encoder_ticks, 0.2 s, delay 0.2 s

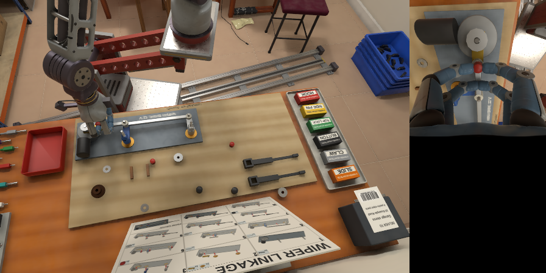R joints 113 35 110 -1 35 140, 81 -484 852, -1 -1 -100, -29 96 0, 10, tips 18 -12 129, 18 14 129, -18 5 130, -18 -5 130. Torso joints 381. Base. Camera 405 -814 1508, 0 46 -89, 99 11 5
3339,2444,3297,2039,2445,3643,10,18,-12,129,18,14,129,-18,5,130,-18,-5,130,381,0,0,2048

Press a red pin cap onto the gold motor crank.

3341,2437,3294,2048,2460,3633,0,18,0,122,18,-6,118,-18,-13,117,-18,14,116,381,0,0,2048
